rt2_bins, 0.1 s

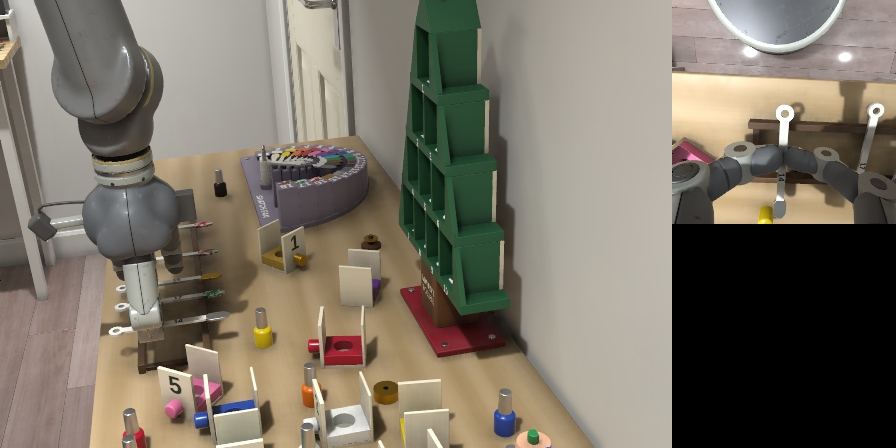R 383 -196 38, 2 2 -100, 53 85 2, 1, tips 0 -14 158, 30 120 160, 0 10 160, -30 120 161. Camera -6 -944 513, 61 68 -41, 72 -69 -6

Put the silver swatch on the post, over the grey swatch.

0 128 128 128 128 128 128 255 128 128 128 128 128 128 128 128 128 128 128 128
